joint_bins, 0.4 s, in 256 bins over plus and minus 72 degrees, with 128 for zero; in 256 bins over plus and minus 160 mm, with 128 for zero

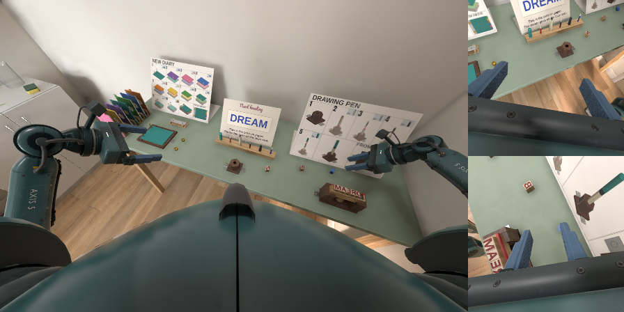R joints 24 65 -34 67 -73 64 -78, 470 -465 128, 31 48 -82, 84 -54 0, 43. L joints -1 36 18 127 -107 83 -38, 419 264 294, 53 -57 -63, -79 -59 -13, 110. Torso joints 507. Base. Camera 104 1 647, 61 1 -79, 1 -100 0

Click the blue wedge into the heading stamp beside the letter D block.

138 110 122 104 117 121 130 100 128 128 128 128 128 128 128 255 128 128 128 128
